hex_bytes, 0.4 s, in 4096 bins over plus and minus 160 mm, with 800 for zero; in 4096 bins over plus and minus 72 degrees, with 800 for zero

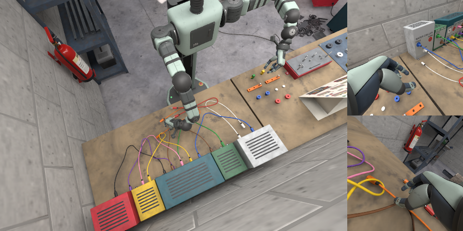R -124 1048 304, -29 94 -19, -65 -5 76, 12, tips 13 22 105, 12 57 105, 6 37 62, -8 33 55. L 484 841 584, -55 81 -20, -33 1 94, 12, tips 12 -22 104, 13 -57 105, 6 -36 62, -8 -34 55. Base. Camera 1092, -7 93 35, 100 8 0

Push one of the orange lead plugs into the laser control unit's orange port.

87C7C58C67F9803811FC480C8827E18167867E17FF7FF7EB8008027EC800800800800800800D89800800800800800800800800800800800800800800800
